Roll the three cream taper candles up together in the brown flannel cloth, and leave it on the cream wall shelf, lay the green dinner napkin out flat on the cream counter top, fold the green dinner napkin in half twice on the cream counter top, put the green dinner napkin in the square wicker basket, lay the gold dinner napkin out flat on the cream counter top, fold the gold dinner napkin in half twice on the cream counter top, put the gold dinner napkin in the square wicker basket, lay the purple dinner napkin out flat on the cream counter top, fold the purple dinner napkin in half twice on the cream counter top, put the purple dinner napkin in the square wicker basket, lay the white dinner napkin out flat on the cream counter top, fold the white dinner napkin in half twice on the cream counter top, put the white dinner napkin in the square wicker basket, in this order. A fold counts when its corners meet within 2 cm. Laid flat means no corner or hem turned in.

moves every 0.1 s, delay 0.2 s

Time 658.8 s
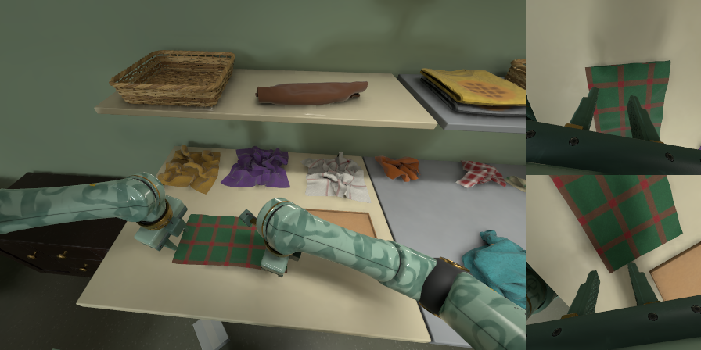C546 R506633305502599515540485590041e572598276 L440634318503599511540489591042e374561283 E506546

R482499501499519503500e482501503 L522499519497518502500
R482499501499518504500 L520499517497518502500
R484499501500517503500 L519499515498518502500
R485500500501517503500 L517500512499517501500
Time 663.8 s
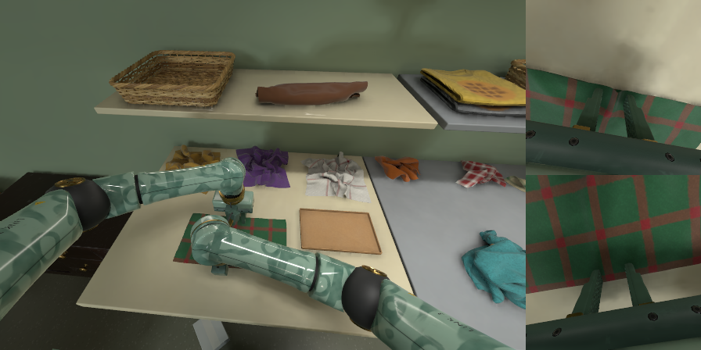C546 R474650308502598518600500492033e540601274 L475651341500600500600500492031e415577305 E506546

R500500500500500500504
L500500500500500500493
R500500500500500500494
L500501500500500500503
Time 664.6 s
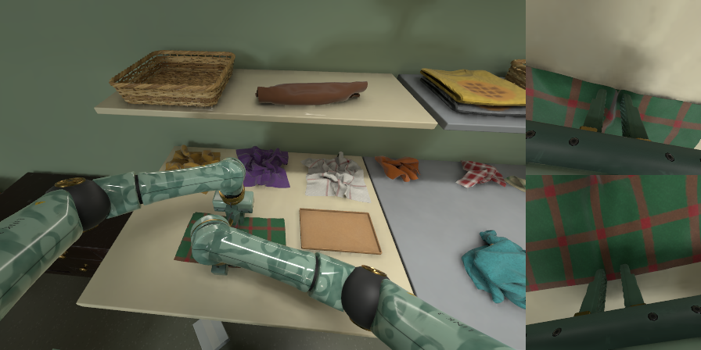C546 R473650308502598518600500492021e540601274 L475651341500600500600500492021e415577305 E506546

L500501500500500500504
hold
hold
R500500500500500500495 L500500500500500500492
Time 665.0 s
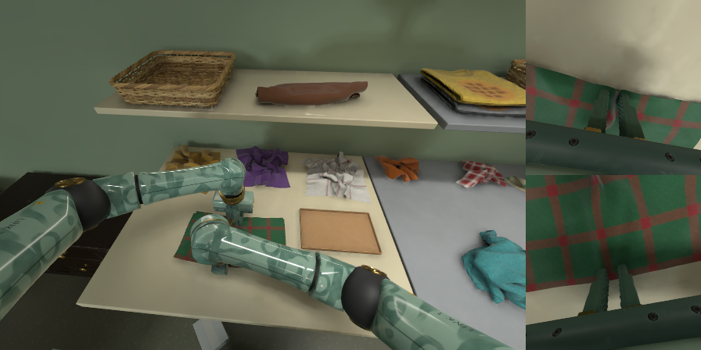C546 R473650308502598517600500492015e540601274 L475651341500600500600500492015e415577305 E506546

L500500499500500500492
L500501499500500500496
hold
hold
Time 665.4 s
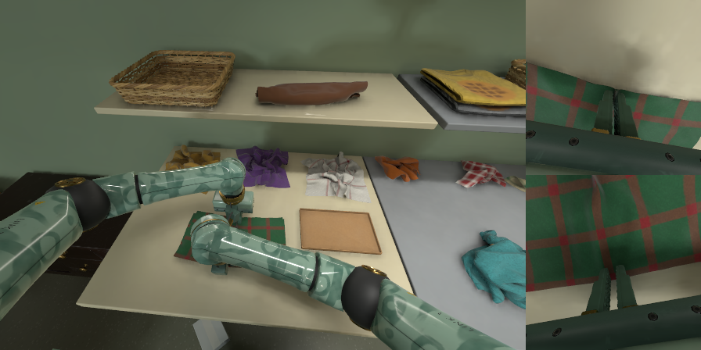C546 R473650308502598517600500492010e540601274 L475651341500600500600500492005e415577305 E506546

hold
R500500499500500500490 L500500500499500500495
hold
L500501500500500500500
hold
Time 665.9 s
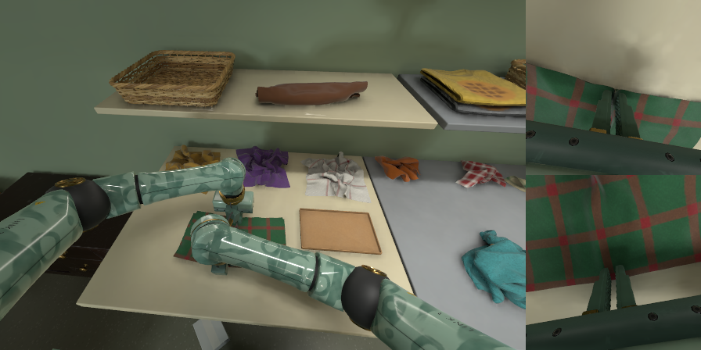C546 R473650308502598517600500492000e540601274 L475651341500600500600500492002e415577305 E506546

hold
hold
R500496500 L499497499
R500491500 L499492499
R500486500 L500486500
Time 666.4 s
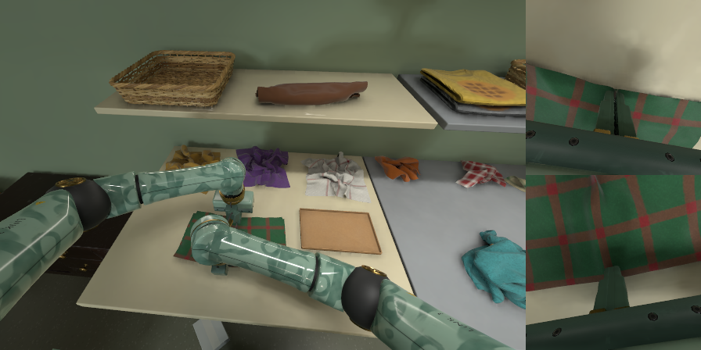C546 R473650308502598517600500492000e540601274 L475651341500600500600500492002e415577305 E506546

R500483499 L501482500
R500481499 L500480500
R501480500 L500480500
R501480500500497500500 L499480500500497500500
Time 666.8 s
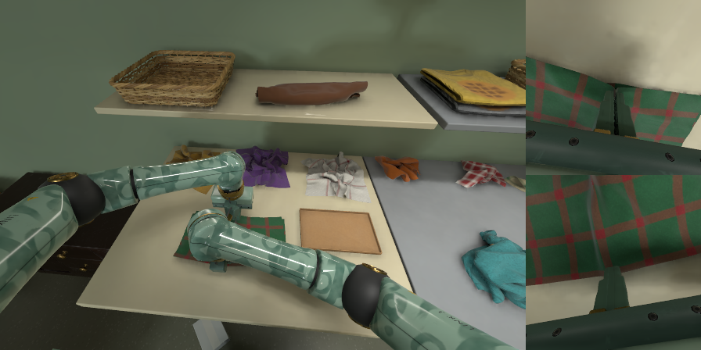C546 R473644308502598517600500492000e540600274 L475645341500600500600500492002e414574306 E506546

R501480500500493500500 L497480499500493500500
R503480500500490500500 L494479498500490500500
R505479500500489500500 L492479497499488500500
R506479500500488500500 L490479497499487500500
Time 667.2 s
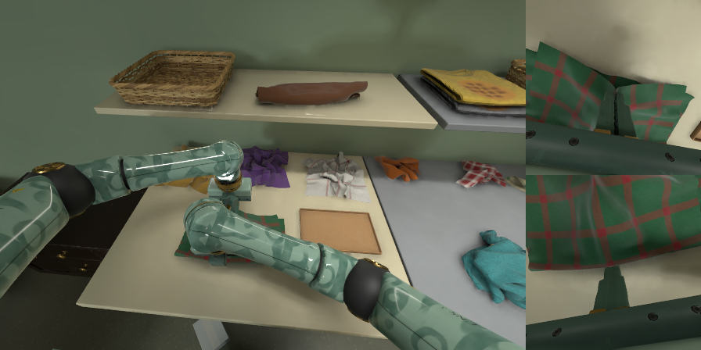C546 R474635308500598518600500499000e540599276 L474636341500600501600500499002e411570307 E506546

R506479500500486500500e511487515 L489479497500487500500
R507479500500485499500e514482520 L488479496500486500500
R508480500500485499500e512484516 L487479496499485500500
R507482500499485500500 L487481495499485500500
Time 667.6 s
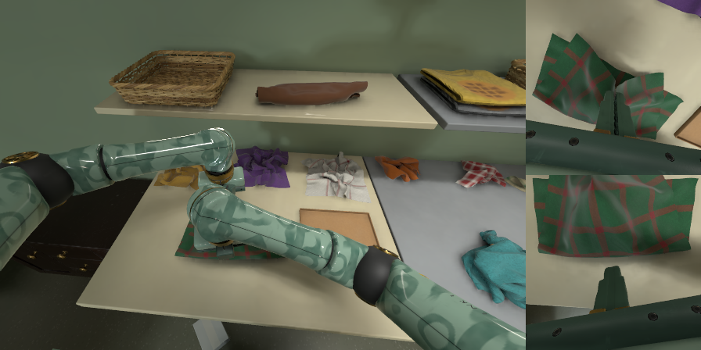C546 R476626308496598518598500519000e544595281 L469627340500600501598500518002e406564307 E506546

R506483500499486500500 L488483495500485500500
R506486500500486500500e509489509 L489486495500486500500
R505489501500486499500e511487511 L490488496499486500500
R505492502501486498500 L492491497501486499500
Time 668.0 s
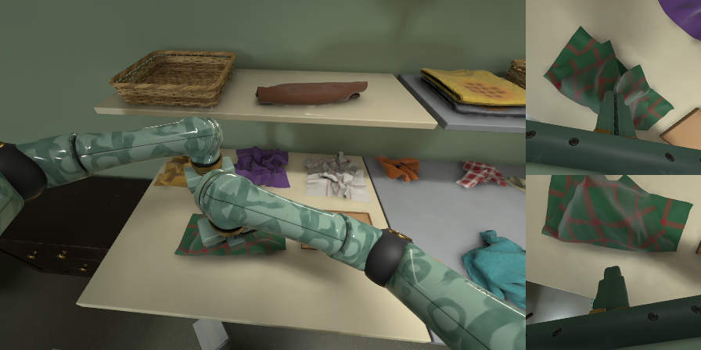C546 R479618308493598516592500540000e549590286 L464619338500600501592499540002e400558306 E506546

R504493504503485498500 L493493496503486498500
R504493506504485498500 L493493495503485498500
R505493507504485498500 L493493494503484498500
R505493510504485497500 L493494494504484498500
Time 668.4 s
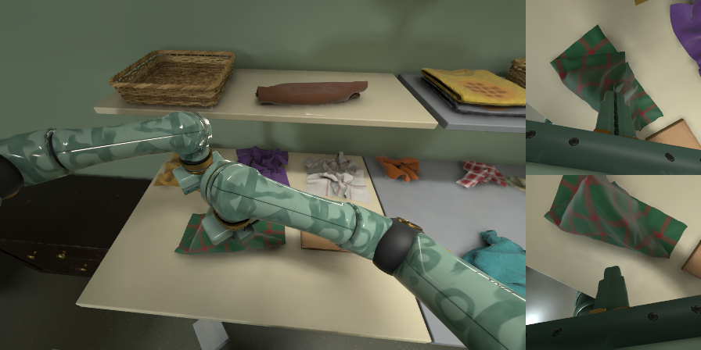C546 R481614310491598517581497559000e552586289 L460615336502600503581496559002e395555304 E506546

R504494511504484497500 L493494494504484497500
R504495511504484497500e500504497 L493494494504484497500
R505495512505484497500 L493495494504484497500
R504495513505484498500 L494495494504484498500
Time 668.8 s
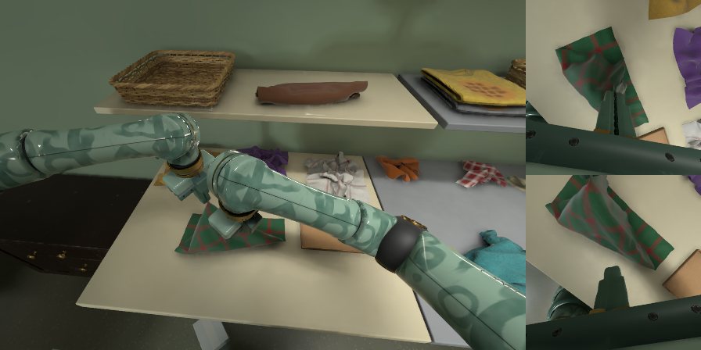C546 R483611314491597521564490576000e553585289 L457613334504599510564489576002e390553300 E506546

R504495514504484498500 L494495494504484498500
R504496513504485497500 L494495495503485497500
R503496512504486497500 L494496495503486497500
R503496511504486498500 L495496495504486498500
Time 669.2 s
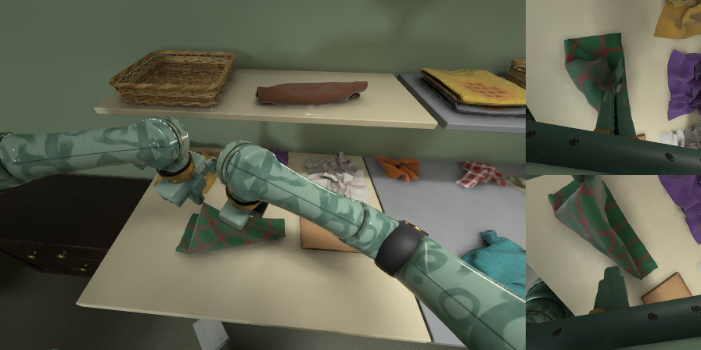C546 R485610320489596524544483588000e554587288 L454611331505598517544482588002e385551297 E506546

R503497510504487498500e499505497 L495497495503486498500
R503498509504488498500 L496498496503488498500
R501498508503489498500 L497498497503489498500
R501498506503490498500 L498498498503490499500
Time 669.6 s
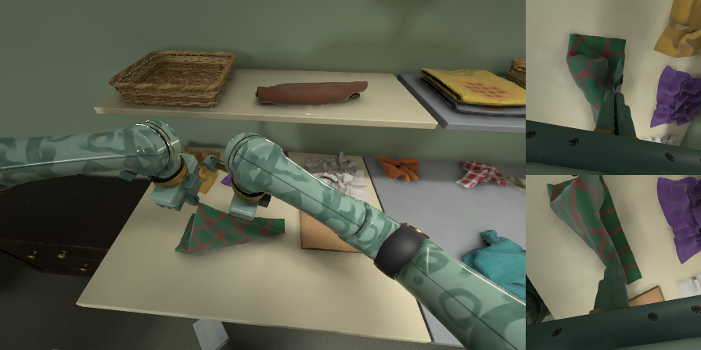C546 R487608325487595527524477594000e554588287 L452609330504597523524477594002e382550295 E506546

R501498503503492499500 L499499499502492499500
R501499501502495500500 L499499499501495499500
hold
hold
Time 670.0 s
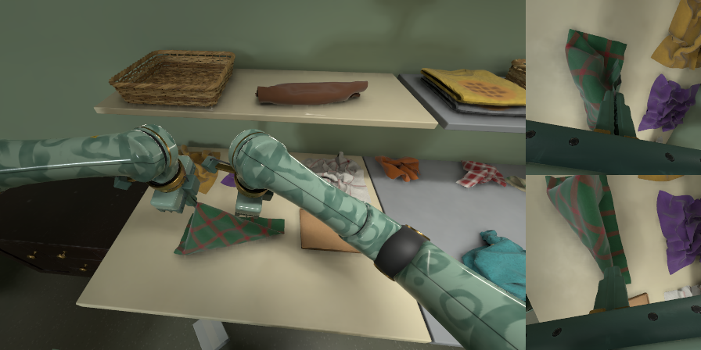C546 R487608327485595529510472596000e554589287 L451609329503596527510473596002e381550294 E506546

L501500500
hold
hold
hold
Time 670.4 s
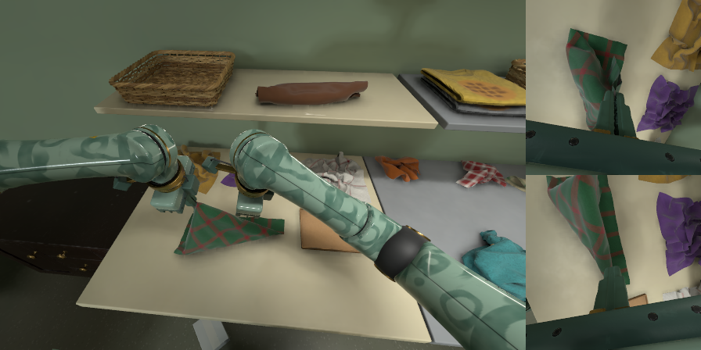C546 R487608327485595529510472596000e555589287 L451609329503596527510473596002e381550294 E506546

hold
hold
hold
hold
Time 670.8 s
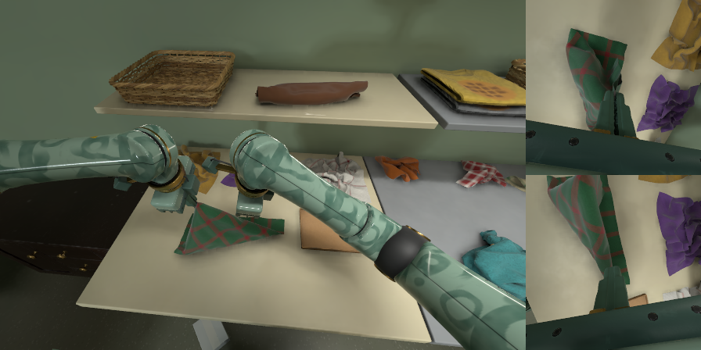C546 R487608327485595529510472596000e555589287 L451609329503596527510473596002e381550294 E506546

hold
hold
hold
hold
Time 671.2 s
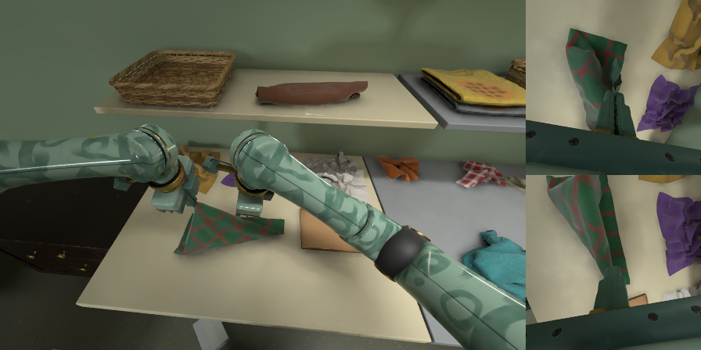C546 R487608327485595529510472596000e555589287 L451609329503596527510473596002e381550294 E506546

hold
R505501500499500499510 L501503495499500500500
R511503501497500498521 L503508489498500500500
R518506502497501498500 L505514482498500500500
R523508503496501498510e514502498 L507518477497500500500
R526509504496501497500e515503497 L508521474496500501500
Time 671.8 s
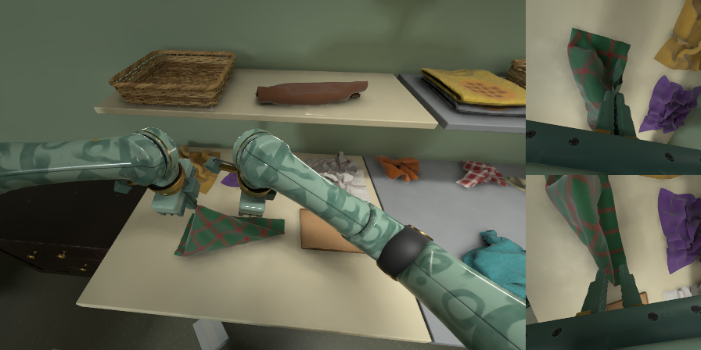C546 R489608327486595527509474596021e556589287 L452610327503597526510474596002e381551294 E506546

R526510505496501497511e515502497 L508523474496500501500
R523511505496500497500e512501497 L508525474496500500500
R518511505496500497500 L508526475496499500500
R512510505496501498500 L508528474496500500500
